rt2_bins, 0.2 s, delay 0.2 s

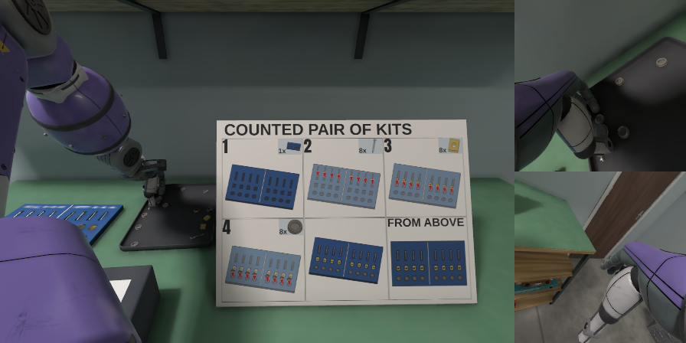R 332 -398 239, 18 0 -98, 98 0 18, 96, tips 15 -12 123, 21 106 124, 4 106 125, -13 107 122. L 400 654 0, 3 2 -100, -66 -75 -3, 12, tips 18 -27 106, 18 -66 108, 6 -43 74, -10 -40 66. Base. Head 45 27. Camera 194 65 370, 63 63 -45, 71 -71 0

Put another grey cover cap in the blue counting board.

0 128 128 128 128 128 128 0 128 128 128 128 128 128 128 128 128 128 128 128 128 128 128 128 128 128 241 128 128 128 128 129 128 128 128 128 128 128 128 128 128 128 128 128
